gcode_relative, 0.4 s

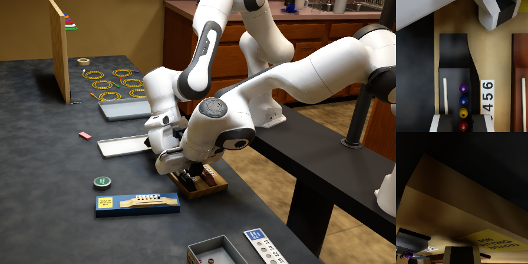R 629 -98 37, -10 49 -87, -87 -46 -16, 0. L 665 -4 47, -3 -42 -90, -100 7 0, 15. Camera 1243 836 693, -53 -72 -45, -83 56 8

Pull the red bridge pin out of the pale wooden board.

T1 G91 G1 X0.0 Y0.1 Z0.0 A0.0 B0.0 C0.0 S0.1
T2 G91 G1 X-0.2 Y0.2 Z6.0 A0.0 B0.0 C0.0 S0.0
